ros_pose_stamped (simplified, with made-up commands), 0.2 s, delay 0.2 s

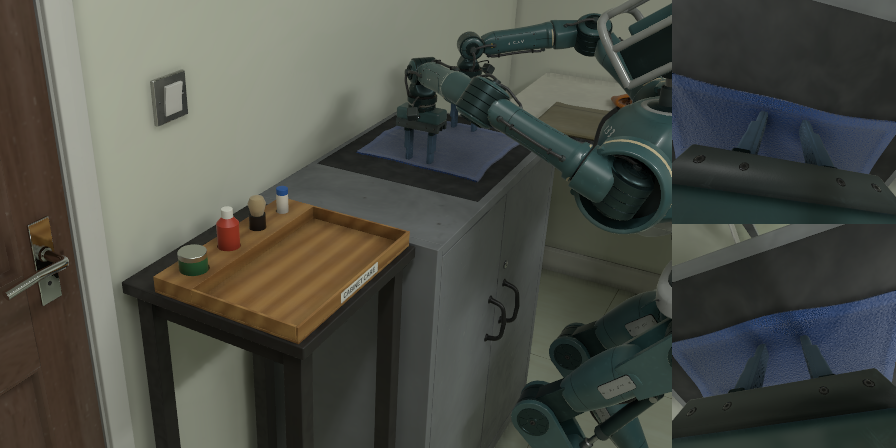R 553 -234 23, 1 0 -100, -100 4 -1, 46. L 561 15 19, -1 1 -100, 100 -4 -1, 45. Base. Camera -215 1697 767, 46 -77 -45, -86 -52 0
right_pose: {position: {x: 0.5525, y: -0.2344, z: 0.0229}, orientation: {x: -0.693, y: 0.721, z: -0.002, w: 0.002}}
right_gripper: {position: 0.0460}
left_pose: {position: {x: 0.5608, y: 0.0152, z: 0.0187}, orientation: {x: -0.719, y: -0.695, z: 0.001, w: 0.005}}
left_gripper: {position: 0.0452}
base: {forward: 0.0000, left: 0.0000, turn_left: 0.000}

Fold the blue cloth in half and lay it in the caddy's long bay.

right_pose: {position: {x: 0.5523, y: -0.2344, z: 0.0163}, orientation: {x: -0.693, y: 0.721, z: -0.002, w: 0.002}}
left_pose: {position: {x: 0.5608, y: 0.0152, z: 0.0139}, orientation: {x: -0.719, y: -0.695, z: 0.001, w: 0.005}}
base: {forward: -0.0001, left: 0.0001, turn_left: 0.000}
